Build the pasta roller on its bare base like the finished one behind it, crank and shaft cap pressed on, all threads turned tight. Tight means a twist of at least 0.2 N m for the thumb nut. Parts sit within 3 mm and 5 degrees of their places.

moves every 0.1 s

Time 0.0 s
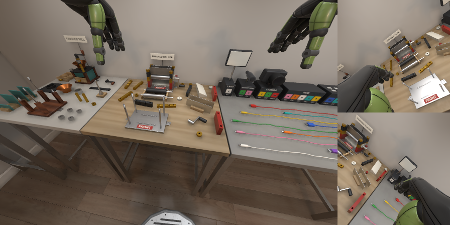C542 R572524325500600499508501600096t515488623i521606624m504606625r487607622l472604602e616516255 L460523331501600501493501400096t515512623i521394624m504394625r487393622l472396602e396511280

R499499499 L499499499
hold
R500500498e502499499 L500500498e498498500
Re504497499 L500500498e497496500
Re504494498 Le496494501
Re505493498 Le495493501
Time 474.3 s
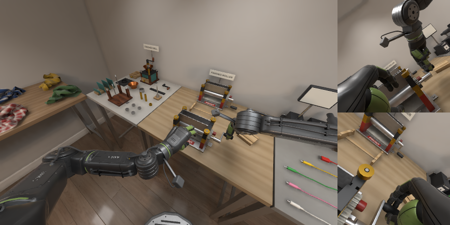C542 R571618334499600501557500582014t515531624i524560625m507560625r490543556l478542551e619552270 L520607324549570551451571449036t515479625i524428625m506427626r490459566l479461560e408599291

R495499502e497496505
R495498501t502515496i499492497
R495498501
R495499501
hold
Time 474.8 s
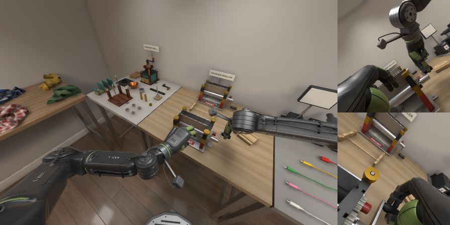C542 R569619335499600501557500582014t515531624i524560625m507560625r490543556l478542551e618551273 L520608324549570551451571449036t515479625i524428625m506427626r490459566l479461560e408600291

R498498500
hold
hold
hold
R499507498t502514496i498494498m499494498 L489495501498500502500
R498514496t501512496i499495498m499495498 L477492503496500504500
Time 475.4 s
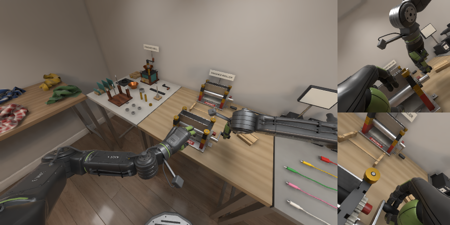C542 R569620335499600501557500582014t515531624i524560625m507560625r490543556l478542551e617552273 L519607324548572551450570449036t515479625i524428625m506427626r490459566l479461560e407598291

R496517494t501511497 L466488506494500505500
R494517492t501508498 L458486508493500507500
R492516489t501506498i499494498 L454484508492500508500e460453492
R490513487t501506499 L452484508492500508500e461449486
R489510484t500505499i499495499m500495498e495504506 L452485508492500508500
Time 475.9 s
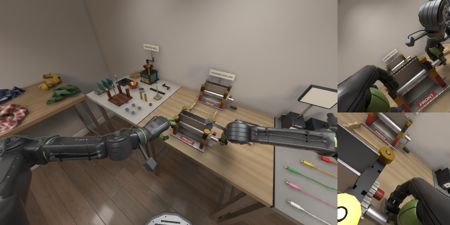C542 R566629331499600500557500582013t516534623i524562625m506561626r490543556l478542551e616556274 L496600328538583541442556440036t515479625i524428625m506427626r490459566l479461560e387576286

R487506483501500500500t500503500 L452484508491500509500
R487502483i499494498 L452484508491500509500
R488499485i499495498m500496498 L452484508491500508500
R492496491t500500499i500498499m500498499 L452484508491500508500
Rt500498500i500501500m500501500 L453484508491499508500
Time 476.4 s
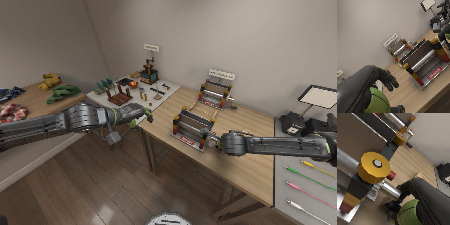C542 R562633323499600500557500582012t516535624i524563626m506562626r490543556l478542551e615558276 L469592332524594526435535433036t515479625i524428625m506427626r490459566l479461560e373557271

Rt500497500i500503500m500503500 L454485508491500508500
Rt500497500i500505500m500505500 L453486509491500508500
Rt500491500i500507500m500509499r500500503l500498504 L454485510491500508500
Ri500505500m500507499r500499504l500499503 L456485509491501509500
Rm500503499r500498507l501498506 L458486508492501508500
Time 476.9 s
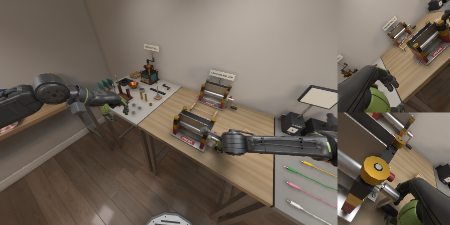C542 R561631324499600501557499582030t515526624i524570626m506571626r490542559l478540553e615558277 L443584337509599510432514428036t515479625i524428625m506427626r490459566l479461560e370553263

Rl501500503 L461487506493500507500
Rr500500503l500500503 L469489505494500506500
Rr500500502l500500502 L480492503496500505500
Ri500499500r500500502 L491496501
L498498500
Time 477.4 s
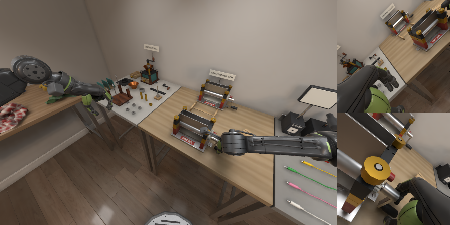C542 R562631324499600501557499582032t515523624i524571626m506571625r490541564l478540558e615558276 L428580340500600501431501428036t515479625i524428625m506427626r490459566l479461560e370552263

Rl501500501
Rr500499501
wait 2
Rl500499501 L502499499
R501500499 L503499498
L502499498
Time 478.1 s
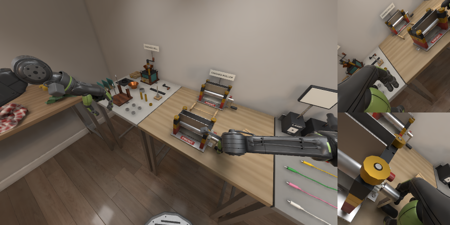C542 R562632324499600501557499582032t515523624i524570626m506571625r490540566l479539560e615558276 L429580340500600501431501428036t515479625i524428625m506427626r490459566l479461560e370551263

hold
R501499499
hold
R501495499
R501487499
R504480497
R508477494
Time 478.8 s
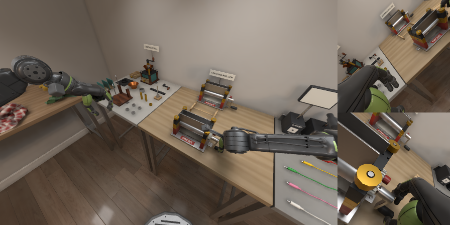C542 R562627324499600501557499582032t515523624i524570626m506571625r490540566l479539560e617556275 L429580340500600501431501428036t515479625i524428625m506427626r490459566l479461560e370552263

R509478493
R509482493
R506488495
R503494498
Re500496500
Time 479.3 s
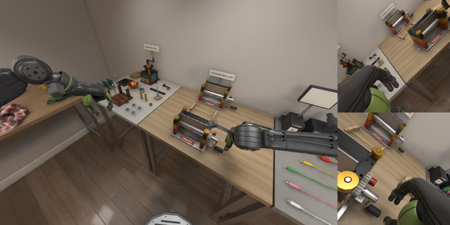C542 R566619321499600501557500582032t515523624i524570626m506571625r490540566l479539560e620553270 L429580340500600501431501428036t515479625i524428625m506427626r490459566l479461560e370552264

hold
hold
hold
Rt500499501i500502500m500499500
Rt499492502i498511502m499490494
Rt499479502i496523501m499480479
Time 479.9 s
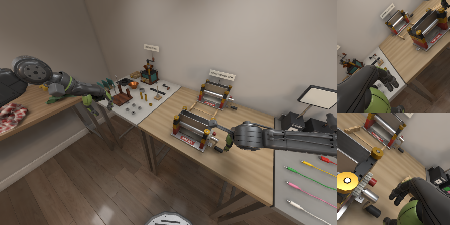C542 R566619322499600501557500582037t515519625i523577627m506565622r490540566l479539560e620552270 L429580340500600501431501428036t515479625i524428625m506427626r490459566l479461560e370552263

Rt500470500i496530499m500475460
Rt500473497i494524496m500484459
Ri495513497m501495475
Ri496504498m501498491
Rm500500495
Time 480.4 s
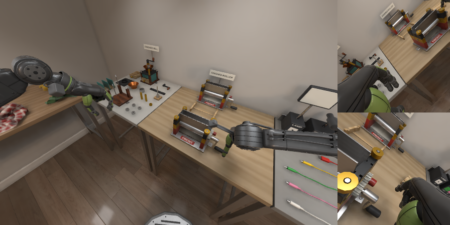C542 R566619322499600501557500582070t515489623i516605624m506543578r490540566l479539560e620552270 L429580340500600501431501428036t515479625i524428625m506427626r490459566l479461560e370552263

hold
hold
Rm500500499e502512498
Re502523497
Re502526495
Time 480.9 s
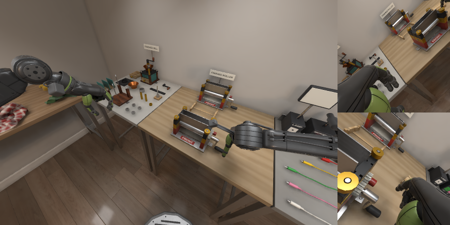C542 R566619322499600501557499582071t515488623i515606624m506544574r490540566l479539560e621556269 L429580340500600501431501428036t515479625i524428625m506427626r490459566l479461560e370552263

Re502529494
Re500526495
Re498524496
Re497525496
Re496525496
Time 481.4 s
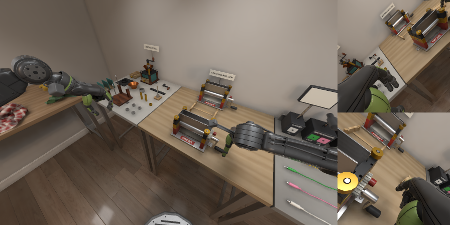C542 R566619322499600501557500582071t515488623i515606624m506544574r490540566l479539560e621570266 L429580340500600501431501428036t515479625i524428625m506427626r490459566l479461560e370551263

Re496525495
Re495525495
Re494525495
Re492526495
Re490527495
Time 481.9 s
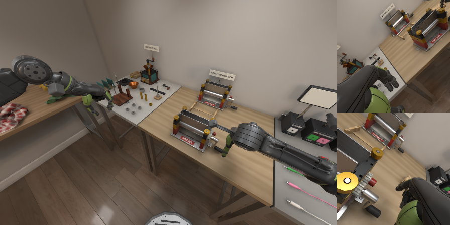C542 R566619322499600501557500582071t515488623i515606624m506544574r490540566l479539560e618585263 L429580340500600501431501428036t515479625i524428625m506427626r490459566l479461560e370552264

Re489527495
Re487528495
R501499499t501504501i500496501e485528495
R502499498502500501500t500510502i499489502e491520492
R502498498503500503500t500509501
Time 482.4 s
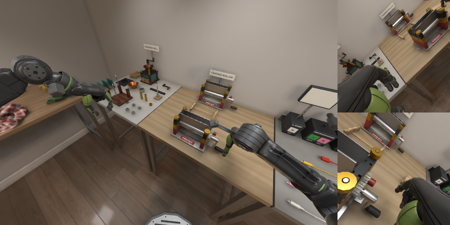C542 R566619321498600502557499582062t515494624i515598625m506544574r490540566l479539560e612598260 L429580340500600501431501428036t515479625i524428625m506427626r490459566l479461560e370551263

R503496497504500505500t500507501i500492501
R504496496506500508500t500504500i500495500
R505496496507500510500t500504500i500496500
R505496496507500511500t500504500i500496500
R505496496508500511500t500504500i500495500
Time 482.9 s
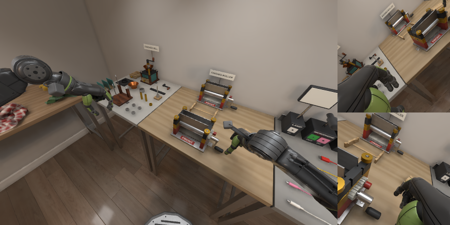C542 R567617320481597514557500582050t515502625i515590625m506544574r490540566l479539560e618597249 L429580340500600501431501428036t515479625i524428625m506427626r490459566l479461560e370552264

R505496496508500511500t500504500
R505495496508500512500t500504500i500496500
R505496496508500512500t500504500i500495500
R504496495508500511500t500504500
R504496495508500511500t500504500i500495500
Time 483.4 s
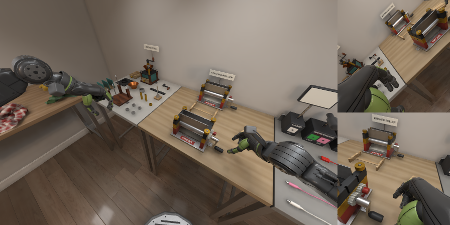C542 R569615319461588528558500582041t515507625i515583625m506544574r490540566l479539560e625589232 L429580340500600501431501428036t515479625i524428625m506427626r490459566l479461560e370552264

R505496496508500511500t500504500i500495500
R505496496508499511500t500503500i500495500e509471475
R503496496508499511500t500503500i500495500e506477477
R502497497507499512500t500504500i500495500
R502499498507500512500i500495500
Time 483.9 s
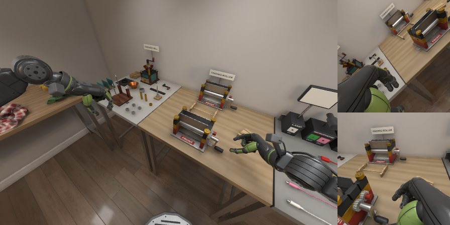C542 R570613318443573539557500582032t515513625i515576626m506544574r490540566l479539560e629577219 L429580340500600501431501428036t515479625i524428625m506427626r490459566l479461560e370552264

R502501498508500511500t500504500i500495500
R501503498508500511500t500504500i500495500
R499505500508500511500t500505500i500495500
R497506501508500511500t500505500i500494500
R496507502507500511500t500505500i500494500
